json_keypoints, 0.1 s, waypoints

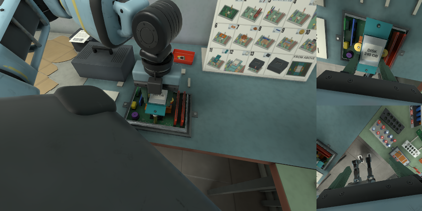R 387 -192 316, 0 0 -100, 0 -100 0, 110. L 378 224 84, -1 0 -100, 56 -83 -1, 58. Base. Head 43 54. Camera 198 50 399, 43 40 -81, 69 -73 0
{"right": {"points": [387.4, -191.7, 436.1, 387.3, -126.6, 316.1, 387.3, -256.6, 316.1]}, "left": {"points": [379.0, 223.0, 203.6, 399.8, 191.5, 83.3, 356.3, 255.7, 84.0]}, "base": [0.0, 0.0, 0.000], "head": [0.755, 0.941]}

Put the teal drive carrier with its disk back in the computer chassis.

{"right": {"points": [386.9, -191.9, 436.2, 386.8, -126.8, 316.3, 386.9, -256.8, 316.2]}, "left": {"points": [378.8, 222.9, 197.2, 398.5, 193.4, 77.0, 357.7, 253.7, 77.5]}, "base": [-0.2, 0.0, 0.001], "head": [0.749, 0.935]}
